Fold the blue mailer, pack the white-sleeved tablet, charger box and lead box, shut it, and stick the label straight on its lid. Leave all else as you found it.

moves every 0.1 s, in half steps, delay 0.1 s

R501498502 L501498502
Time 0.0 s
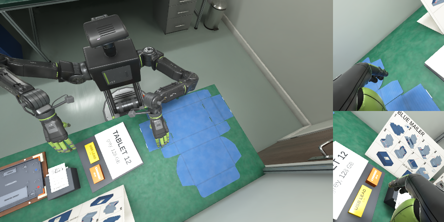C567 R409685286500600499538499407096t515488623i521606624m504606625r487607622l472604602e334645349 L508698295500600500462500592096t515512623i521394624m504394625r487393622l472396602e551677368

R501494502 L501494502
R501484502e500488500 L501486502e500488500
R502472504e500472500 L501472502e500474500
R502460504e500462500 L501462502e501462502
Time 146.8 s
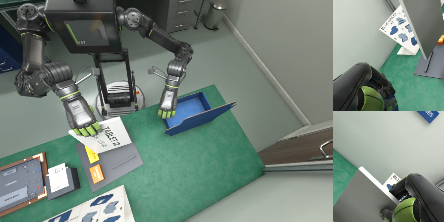C567 R451643286515596475549471418004t517537623i522557625m505555624r488552620l473555610e373653332 L514673316496598480518521596005t515463625i521444625m504444625r487443622l473441609e542668412

Rt497530485
hold
hold
hold
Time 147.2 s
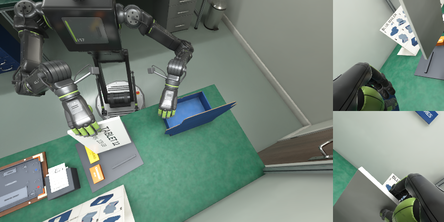C567 R451642285515596475549471418004t516537623i522557625m505555624r488553620l473555610e373651333 L514672316496598480518521596005t515463625i521444625m504444625r487443622l473441609e542665413

hold
B493498500
B479495500
L496492509 B465491499
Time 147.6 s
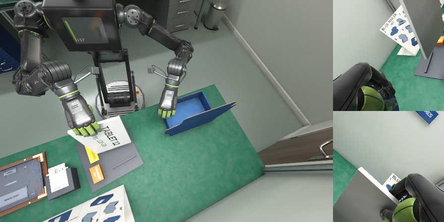C567 R450642286515596476549471417004t516537623i522557625m505555624r488553620l473555610e373651334 L514672317496598480518520596005t515463625i521444625m504444625r487443622l473441609e542665413

B457489499
B456489499
B464491500
R504502489 L504506489501500502500 B480495500
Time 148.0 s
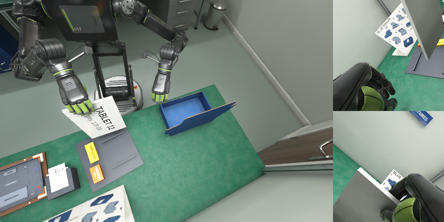C567 R441640307516595474548470418005t516536623i522557625m505555625r488553620l473555610e365651350 L505670337497598479519521596005t515463625i521444625m504444625r487443622l473441609e535665430

hold
hold
hold
hold
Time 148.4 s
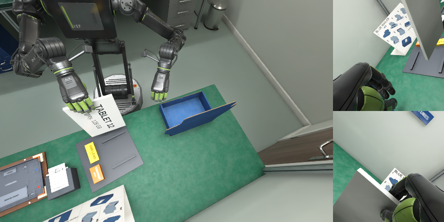C567 R441642306515596476548471417005t516536623i522557625m505555625r488554620l473555610e364650355 L505672337496598480518520596005t515463625i521444625m504444625r487443622l473441609e532665434

hold
R490486516497500499500
hold
hold
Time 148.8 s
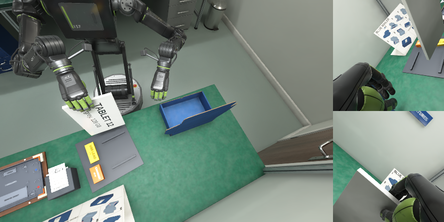C567 R440641309515596475548470418005t516536623i522557625m505555625r488554620l473555610e363651355 L504671339496598479519521596005t515463625i521444625m504444625r487443622l473441609e533665435

hold
hold
R496494506500502500500 L490496498501500515500t500512500i500488500m500487500r500488500l499488500
R497494508500506500500 L484496490500498531500t500519500i500480500m500483500r500481500l498482501
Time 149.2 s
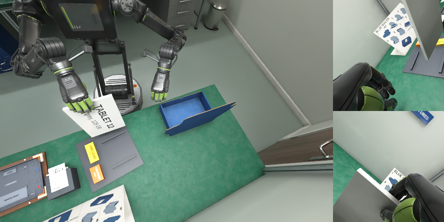C567 R441642307515596475548471417005t516536623i522557625m505555625r488554620l473555610e363651355 L504672338494598480518521596005t515464625i521443625m504443625r487443622l473441609e533665434

R499494507500506500500 L483498484500498536500l498483500
R500494504500506500500t497530486i498475487m500491495 L485498483500498536500m500490500l501490500
R499496503500506500500 L485498483500496536500
R499496503500506500500 L483500484501498538500
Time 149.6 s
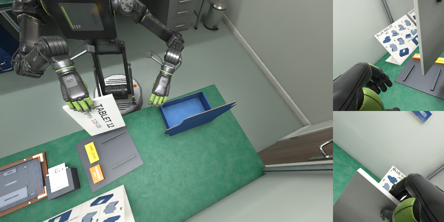C567 R441642308513596475544472415005t515536623i521556625m504555624r488554620l473555610e365650355 L500672334468593480510525596042t515482625i521424625m504426625r487424622l471422609e530669432

R498496505500506500500 L481500485501498538500
R498494505500506500500t499531485i499476487r501495498e501486497 L481500485500498536500
R498494505500506500500e495482496 L483500484500498536500
R497494504502506499500e498484496 L483500484500498536500
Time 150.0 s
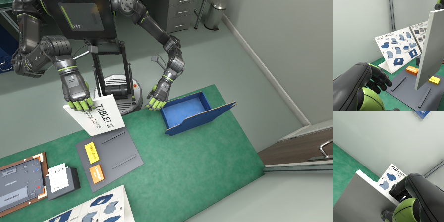C567 R442642308512596475541472413005t514535623i521556625m504555624r488554621l473555610e365649355 L496672330444580480502526597044t515482625i521424625m504424625r487424622l472421609e526675430

R499496503502506499500e504490498 L481500485500498536500
R500496504500506500500e511490499 L481500485500496536500
R501496506500506500500 L481502485501498538500
R500494504500506500500 L481500485501498538500
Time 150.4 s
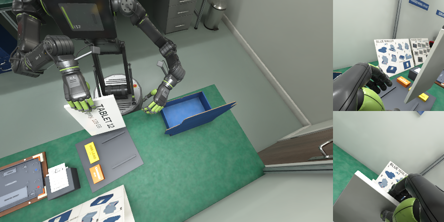C567 R442643309510596476536474411005t514535623i522555625m504555624r488554621l473555610e365647354 L492672326424561479493524597044t515482625i521424625m504424625r487424622l472421609e520681427

R500494504500506500500 L481502485500498536500
R498494505500506500500e501484497 L478502484500498536500
R498496505501506502500e498480496 L478502484502498535500
R497496504500506500500t500532485i498477488e501484497 L479502486502498535500
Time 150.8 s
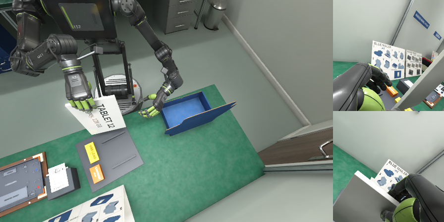C567 R443643309509597476532475409005t514535623i522555625m504555624r488554621l473555610e366645354 L487672321410538478485520597044t515482625i521424625m504424625r487424622l472421609e513688425

R500496504502506499500e504492500 L481502485500496536500
R500494504502506499500e507494501 L478502484500496536500
R500494504500506500500e504490500 L478502484501498538500
R500496504501506502500e504488500 L479502486500498536500
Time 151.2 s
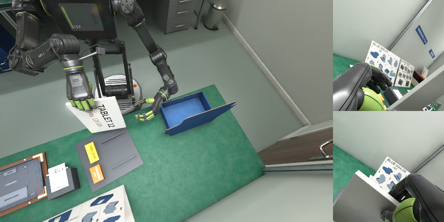C567 R443643309508597477528476407005t514535623i520556625m504555624r488554621l473555610e367643354 L483672317404512476478515596044t515482625i521424625m504424625r487424622l472421609e505693422

Re502488499 L485502492501498520500
R497494504
L497496504500500500500
hold
